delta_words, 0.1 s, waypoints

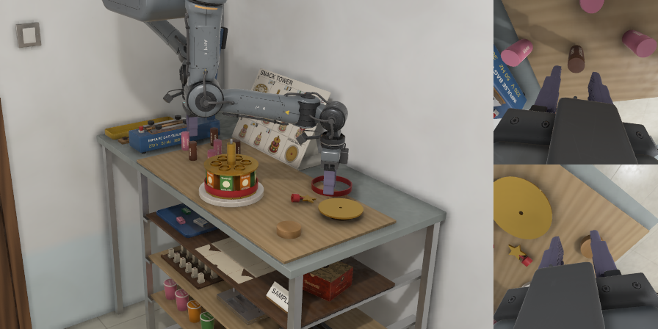R 240 779 1734, 0 100 0, -22 0 -98, 42. L -192 811 2293, 0 100 0, 26 0 -97, 42. Base. Camera 935, 0 38 92, 100 -1 0

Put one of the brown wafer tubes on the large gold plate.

R right 0 L down 25 near 1 tipaway 0 B500500500
